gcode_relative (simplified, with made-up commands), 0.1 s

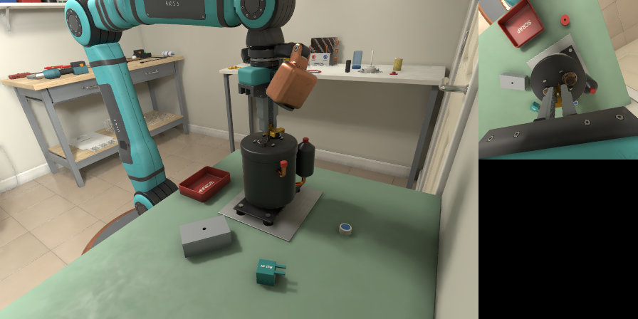R 492 -163 205, 0 0 -100, 64 77 0, 13. Camera 572 -704 407, -24 86 -46, 97 23 -7

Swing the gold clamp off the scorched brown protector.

G91 G1 X-0.2 Y-0.4 Z-0.6 A0.1 B0.1 C-0.1 S36.6
